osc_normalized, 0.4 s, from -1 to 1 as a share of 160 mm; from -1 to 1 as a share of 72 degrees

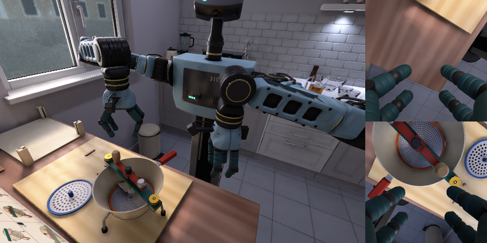R 431 -137 1129, 1 1 -100, 50 -87 0, 49, tips 18 -33 131, 19 32 131, -19 32 131, -19 -32 131. L 402 154 1094, -1 0 -100, -90 -44 0, 34, tips 19 25 131, 19 -25 131, -19 -25 131, -19 25 131. Base. Camera 751 203 1422, -78 -36 -51, -44 90 4

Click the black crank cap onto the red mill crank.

[-0.121, -0.122, -0.043, 0.000, 0.000, 0.000, 0.11, 0.000, 0.000, 0.000, 0.000, 0.000, 0.000, 0.000, 0.000, 0.000, 0.000, 0.000, 0.000, -0.003, -0.004, 0.001, 0.000, 0.000, 0.000, 0.39, 0.000, 0.000, 0.000, 0.000, 0.000, 0.000, 0.000, 0.000, 0.000, 0.000, 0.000, 0.000, 0.000, 0.000, 0.000]
